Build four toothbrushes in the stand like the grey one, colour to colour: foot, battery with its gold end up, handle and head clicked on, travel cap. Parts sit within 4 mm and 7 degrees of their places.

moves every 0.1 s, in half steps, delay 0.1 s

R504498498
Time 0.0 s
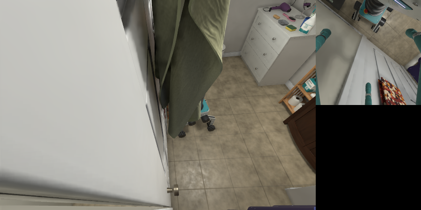C554 R528691479500600500518500402175t500404700i583548700m417548700e512601565

B496501500
B486502500
B471504500
R507498497 B457507499
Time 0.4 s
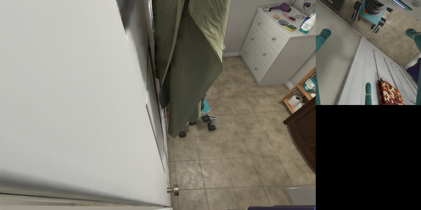C554 R533691479501600500518500402175t500404700i583548700m417548700e517601565

R507498497 B447509499
B441510499
B438510500
B440509499
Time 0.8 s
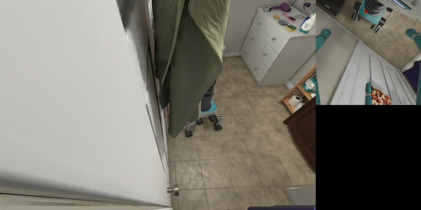C554 R558691479501600500518500402175t500404700i583548700m417548700e541601565

B445508499
B454507499
B466505500
B481503500
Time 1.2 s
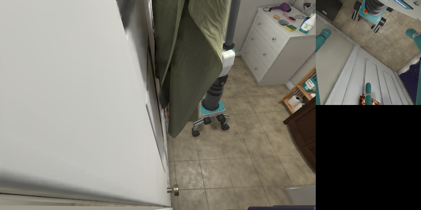C554 R577691480500600500518500402175t500404700i583548700m417548700e558601566

hold
hold
hold
hold
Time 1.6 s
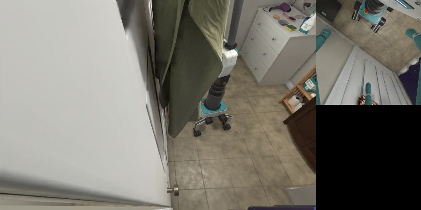C554 R579691480501600500518500402175t500404700i583548700m417548700e563601566

hold
hold
hold
hold
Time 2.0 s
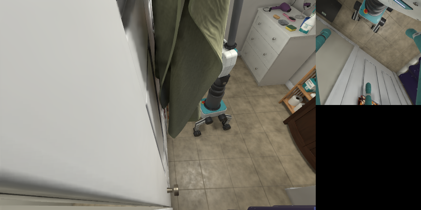C554 R579691480501600500518500402175t500404700i583548700m417548700e563601566

hold
R504498498500496500500
hold
hold
hold
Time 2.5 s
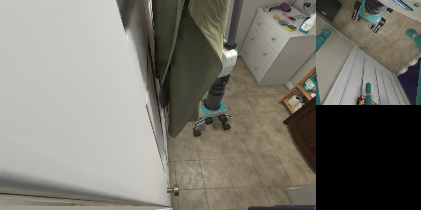C554 R579691480501600500519500402175t500404700i583548700m417548700e563601566

hold
hold
R503498497
hold
R505498496
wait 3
R475498502500486500500
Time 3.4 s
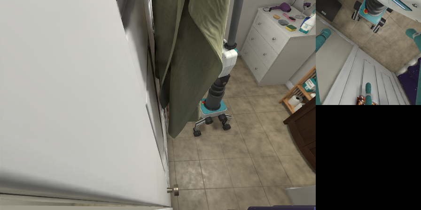C554 R580691480501600500519500402175t500404700i583548700m417548700e563601566

R449498507500472500500
R429498512500460500500
R425500513500454500500
R435500511501452502500
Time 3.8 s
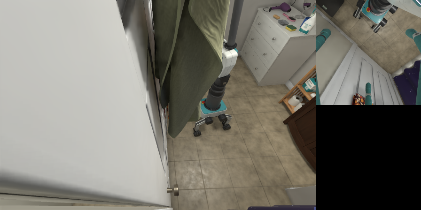C554 R571691481501600500534499406175t500404700i583548700m417548700e555606569

R442498508501450502500
R449498507501450502500
R454498505501450502500
R460498504501450502500
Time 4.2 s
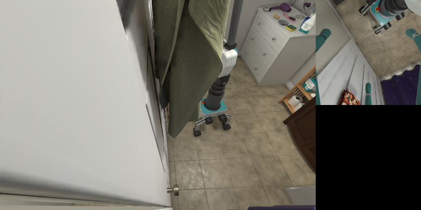C554 R561691483501600500559499419175t500404700i583548700m417548700e547612571

R465500505501450502500
R470498502500450500500
R475498502500450500500
R479498503500450500500e476526511
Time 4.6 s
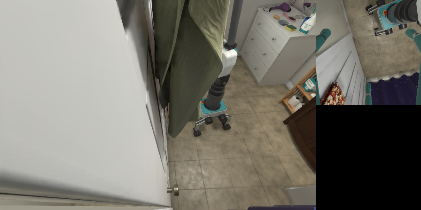C554 R555691484501600500580499440175t500404700i583548700m417548700e541617572

R483498501500450500500
R487498501501450502500
R489500500499450503500
R493498499498452501500
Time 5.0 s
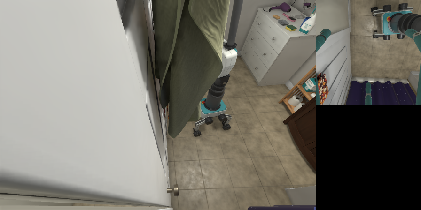C554 R552691485501600500594499465175t500404700i583548700m417548700e538621572

R497498499500456500500
R499498498500468500500
hold
hold
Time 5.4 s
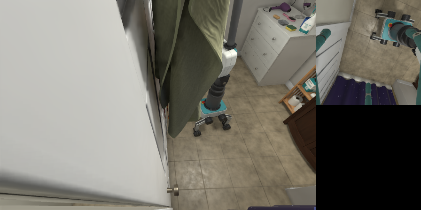C554 R551691485501600500599499487175t500404700i583548700m417548700e535624572

R504498498
hold
hold
R504492498e493506503
R506478499e481510497
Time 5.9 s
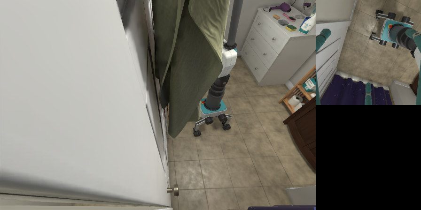C554 R551691485501600500599499489175t500404700i583548700m417548700e535624572

R506458499501500502500e473508492
R505444498e469504490
R504442498e474500490
R501452497e474506490
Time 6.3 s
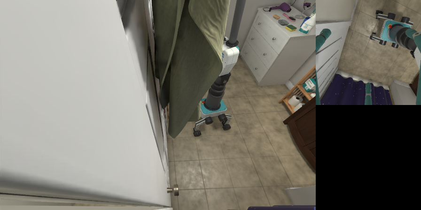C554 R551683485500600500599500489175t500404700i583548700m417548700e531624570

Re472520491
R498488496
hold
R501498497500500500500
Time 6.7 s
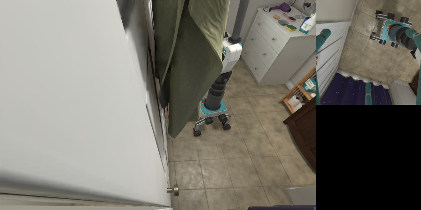C554 R551680485500600500599500489175t500404700i583548700m417548700e527626568

hold
hold
hold
B498504501
B493511502
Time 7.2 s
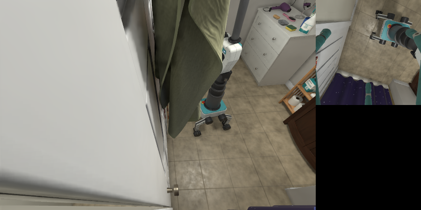C554 R551680485500600500599500489175t500404700i583548700m417548700e527626568

B486521504
B479531506
B474539508
B469546510
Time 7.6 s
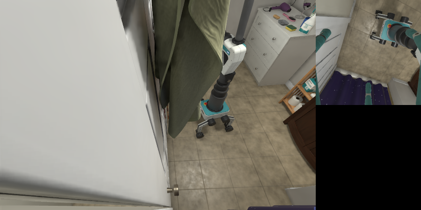C554 R559680476501600499599499490175t500404700i583548700m417548700e533626559

B466551511
B463554512
B461556512
B460557512
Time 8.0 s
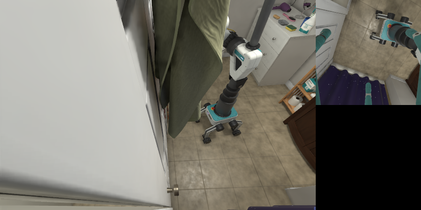C554 R581680451500600500600500494175t500404700i583548700m417548700e553626532

B461556512
B464553512
B467549511
B471543509
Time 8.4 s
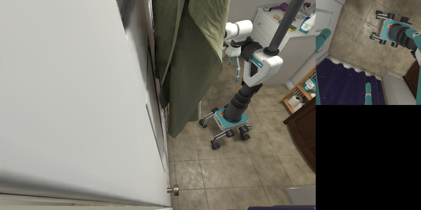C554 R602680430500600500600500497175t500404700i583548700m417548700e571626512

B475536507
B481528506
B487519504
B494510502
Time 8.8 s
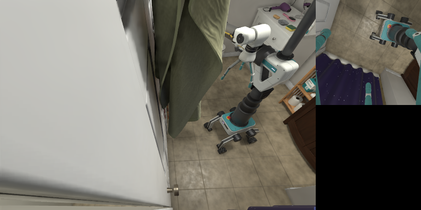C554 R614680419500600500600500499175t500404700i583548700m417548700e581626501

B499506501
B502511503
B503521505
B504533507
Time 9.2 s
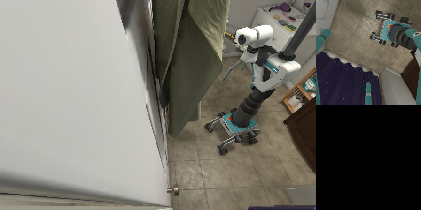C554 R614680417501600499600499500175t500404700i583548700m417548700e582626495

B505543508
B507551510
B508557512
B508562514
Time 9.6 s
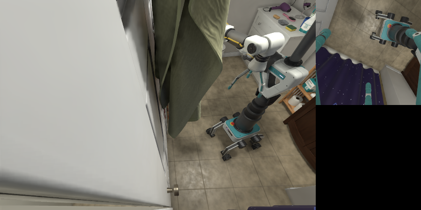C554 R618680396500600500600500502175t500404700i583548700m417548700e583625476

B508565515
B509568515
B509570515
B509570515
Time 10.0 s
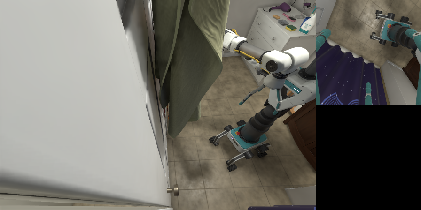C554 R625680361500600500600500507175t500404700i583548700m417548700e587626437

B508568515
B508564515
B508559513
B507553512
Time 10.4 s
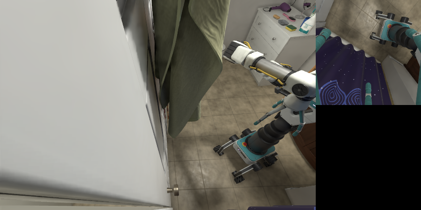C554 R633680330500600500599500511175t500404700i583548700m417548700e592626407

B506545510
B505536508
B504526506
B502516504
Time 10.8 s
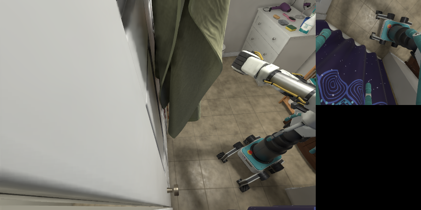C554 R639680313500600500599500514175t500404700i583548700m417548700e595626389

hold
hold
hold
hold
